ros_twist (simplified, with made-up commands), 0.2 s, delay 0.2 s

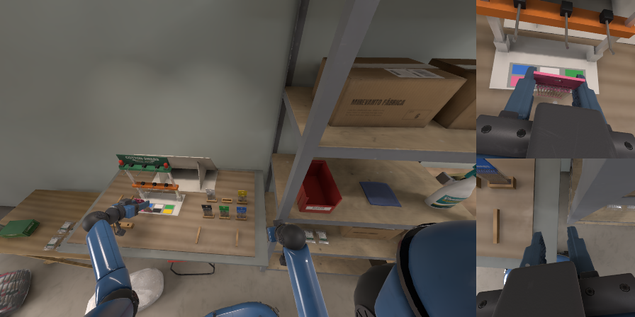R 389 -230 940, 48 -3 -88, -5 -100 1, 31. L 651 363 934, 69 -34 -64, -39 -92 7, 49. Base. Head -12 44. Camera 111 -16 1673, 71 -15 -69, -20 -98 0

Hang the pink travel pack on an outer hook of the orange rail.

right_twist: {linear: {x: 0.000, y: 0.000, z: 0.000}, angular: {x: 0.00, y: 0.00, z: 0.00}}
right_gripper: {position: 0.031}
left_twist: {linear: {x: 0.093, y: 0.034, z: -0.011}, angular: {x: 0.08, y: -0.05, z: 0.11}}
left_gripper: {position: 0.039}
cmd_vel: {linear: {x: 0.000, y: 0.000}, angular: {z: 0.00}}
head: {pan: 0.00, tilt: 0.00}
